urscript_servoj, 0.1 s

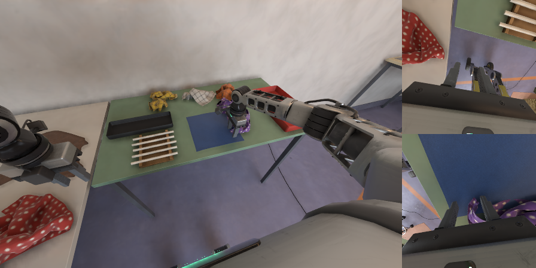R joints 58 40 -70 62 69 -78 -68, 526 -316 828, 0 0 -100, 100 -2 0, 51. L joints 90 66 -98 122 85 -83 56, 366 259 982, 1 0 -100, -1 -100 0, 40. Torso joints 476. Base. Head -17 49. Camera 115 -23 1346, 63 -19 -75, -29 -96 0
servoj([1.0060, 0.6919, -1.2179, 1.0903, 1.2031, -1.3528, -1.1890]) # right
rq_move(138) # right
servoj([1.5745, 1.1494, -1.7172, 2.1282, 1.4918, -1.4433, 0.9781]) # left
rq_move(163) # left
set_torso([0.476])
set_base([0.000, 0.000, 0.0000])
set_head([-0.2987, 0.8484])

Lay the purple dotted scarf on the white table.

servoj([1.0018, 0.6880, -1.2182, 1.0827, 1.2012, -1.3461, -1.1921]) # right
set_head([-0.2971, 0.8481])
